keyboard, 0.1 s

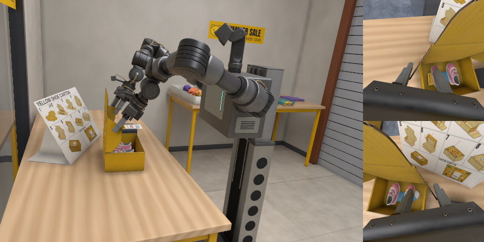R -303 347 1331, -44 84 -32, -58 0 81, 52. L -226 348 1078, -57 82 2, 3 0 100, 52. Base. Camera 550, 3 27 96, 100 -9 0

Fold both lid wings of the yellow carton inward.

R> a2 r1 w9 k1 q7 j1 z8 L> d3 s8 i1 e7 j5 z5
